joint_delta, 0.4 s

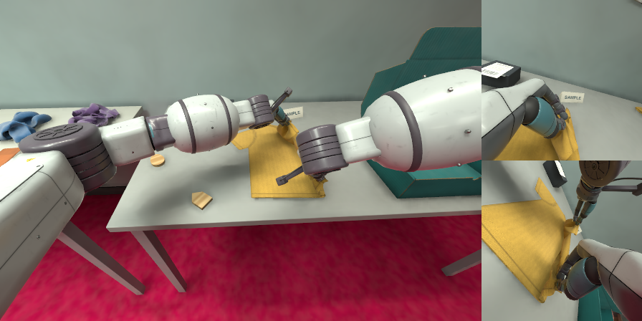R joints -31 129 49 133 45 -88 79, 630 -288 64, -1 -52 -85, 100 -3 1, 0, tips 22 53 151, 29 70 154, 6 67 152. L joints 112 14 -88 82 33 -45 120, 906 -252 96, 18 -73 -66, -97 -24 -1, 0, tips 19 -54 151, 30 -69 154, 6 -69 153. Torso joints 336. Base. Head -5 42. Camera 247 -7 492, 74 -7 -67, -9 -100 0

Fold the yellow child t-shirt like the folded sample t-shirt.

R471605476479495380504500t503521491i500483493m500495498 L427500538520338469633500t505479491i499514494m500506497 E499499
